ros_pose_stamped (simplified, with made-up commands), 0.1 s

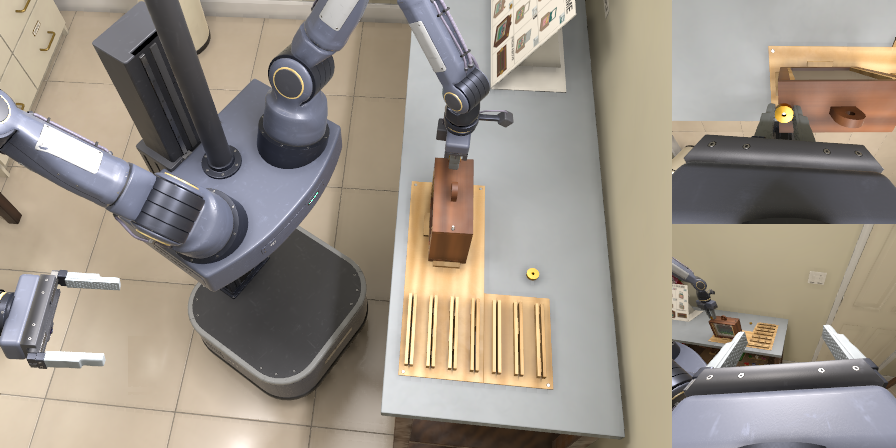R 229 -433 1313, 78 59 -21, 62 -77 16, 110. L 386 300 961, 0 0 -100, 43 -90 0, 24. Base. Camera 731 -473 2169, -33 36 -87, 80 60 -6
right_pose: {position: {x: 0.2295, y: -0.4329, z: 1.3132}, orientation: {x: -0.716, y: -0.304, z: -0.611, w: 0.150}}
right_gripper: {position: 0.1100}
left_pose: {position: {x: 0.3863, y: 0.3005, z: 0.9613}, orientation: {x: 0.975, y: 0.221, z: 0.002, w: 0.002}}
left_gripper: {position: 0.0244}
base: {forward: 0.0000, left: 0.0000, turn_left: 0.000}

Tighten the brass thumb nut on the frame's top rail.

right_pose: {position: {x: 0.2296, y: -0.4327, z: 1.3133}, orientation: {x: -0.715, y: -0.305, z: -0.611, w: 0.150}}
left_pose: {position: {x: 0.3864, y: 0.3011, z: 0.9610}, orientation: {x: 0.974, y: 0.227, z: 0.002, w: 0.002}}
left_gripper: {position: 0.0000}
